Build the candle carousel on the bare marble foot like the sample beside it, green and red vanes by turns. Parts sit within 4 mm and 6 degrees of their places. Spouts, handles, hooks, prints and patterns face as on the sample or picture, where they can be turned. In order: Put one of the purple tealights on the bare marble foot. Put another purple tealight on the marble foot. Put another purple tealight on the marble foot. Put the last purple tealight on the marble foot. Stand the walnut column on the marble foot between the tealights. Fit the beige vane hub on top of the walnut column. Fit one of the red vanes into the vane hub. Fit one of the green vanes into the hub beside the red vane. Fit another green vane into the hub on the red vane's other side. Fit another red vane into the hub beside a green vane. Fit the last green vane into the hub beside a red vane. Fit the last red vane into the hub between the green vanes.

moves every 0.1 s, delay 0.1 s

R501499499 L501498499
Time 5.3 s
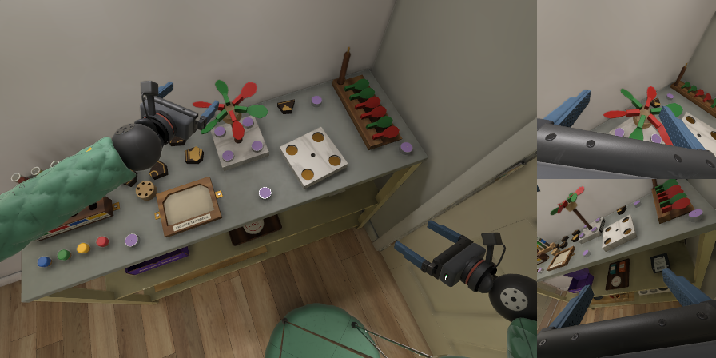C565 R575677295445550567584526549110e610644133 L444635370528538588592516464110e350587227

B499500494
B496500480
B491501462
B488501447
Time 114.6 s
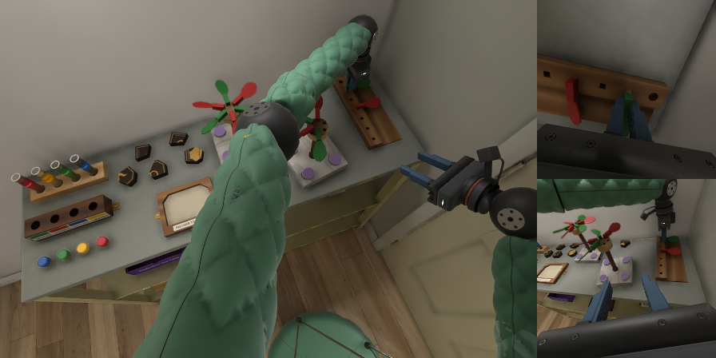C565 R569649330446547570579500561047e614682180 L556697429508600503468500595010e489608321

L498482491500499499500e490495503
L495480485
L491474474500498499500
L487467465500497499500
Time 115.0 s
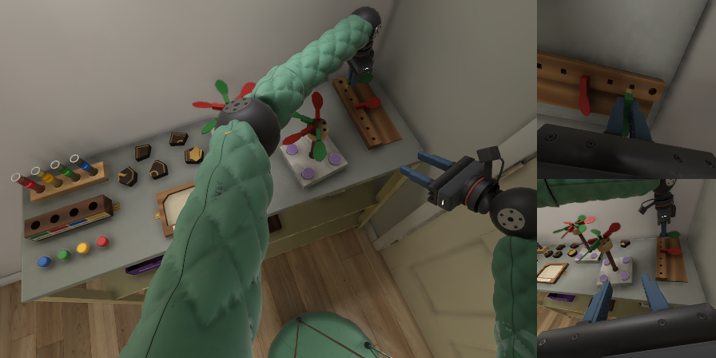C565 R569649330446547570579500561047e614682180 L555690426508600503467500594010e479607322

L483461458500497499500
L481459454500497499500
L480460452499496499500e449498491
L479461452499495498500e452496490
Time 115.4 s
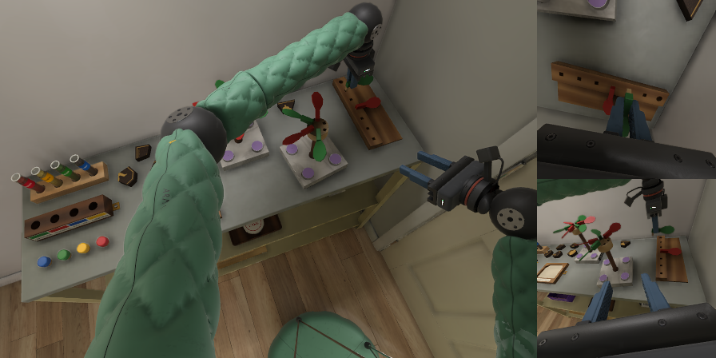C565 R569649330446547570579500561047e614682180 L550675410509599505463499593010e454609319

L477462453499495498500
L475466452500495499500
L474470453500496499500
L474475453500496499500
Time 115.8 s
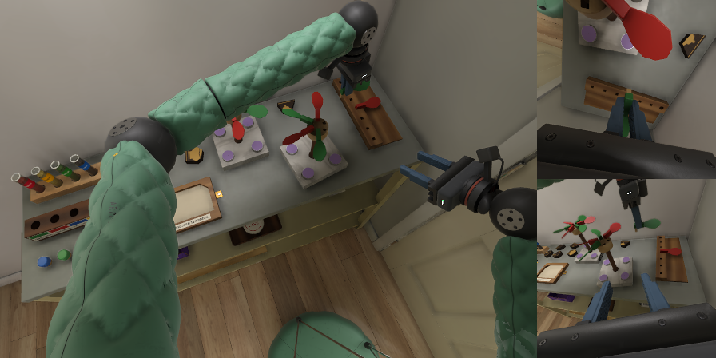C565 R569649330446547570579500561047e614682180 L541660390511599506456499590010e432607313

L475483457499497499500
L478491462499497499500
L483499471
L488504480e486502491
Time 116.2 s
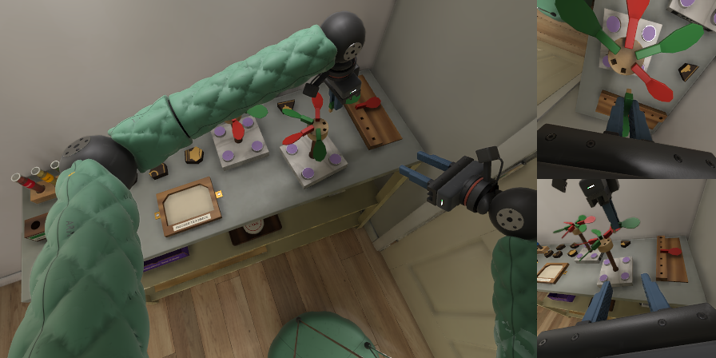C565 R568649330446547570579500561047e614682180 L530653372512599507452500588010e416608304

L494504490
hold
L501499499
hold
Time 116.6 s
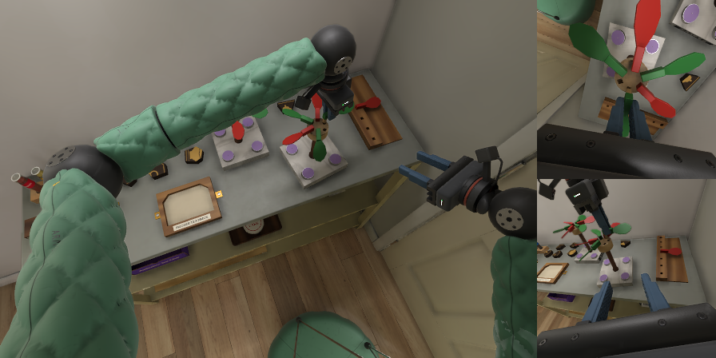C565 R568649330446547570579500561047e614682180 L527655367512599506451500587010e412609301

hold
L501500499
L501503500500500501500
L502505500
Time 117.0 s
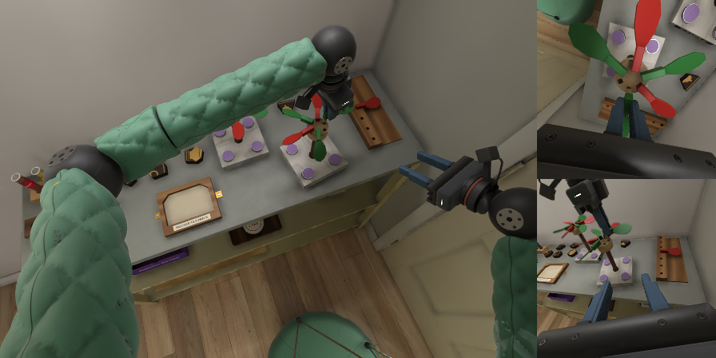C565 R568649330446547570579500561047e614682180 L527655367512599506451500587010e412609301

L502505500
L501504499
L501504498
L501504498
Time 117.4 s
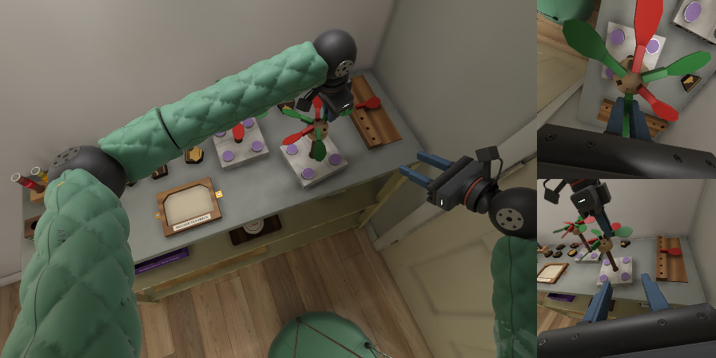C565 R568649330446547570579500561047e614682180 L528658368511599506451500587010e413609301

L500504498500500501500
L500505499
L500507499499500501500
L500508499499500501500
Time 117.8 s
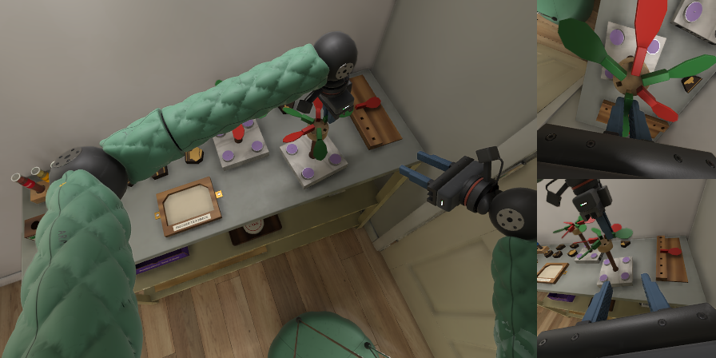C565 R568649330446547570580500561047e614682180 L528659368510599506451500587010e413610301

L500509498
L500510498500500501500
L499511497
L499512497
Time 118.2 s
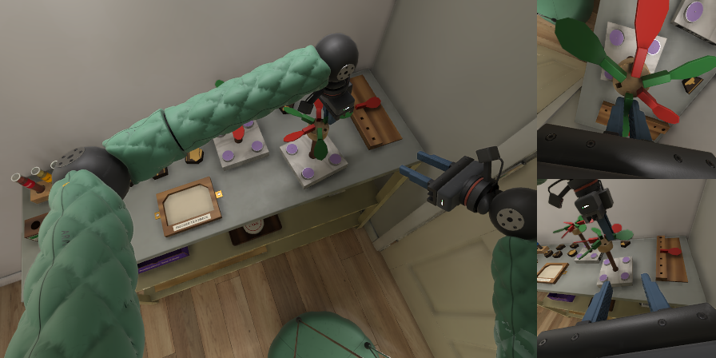C565 R569649330446547570579500561047e614682181 L528660368509599506452499587010e414610302

L498513497
L498513497
L498513497
L500499499500500500500
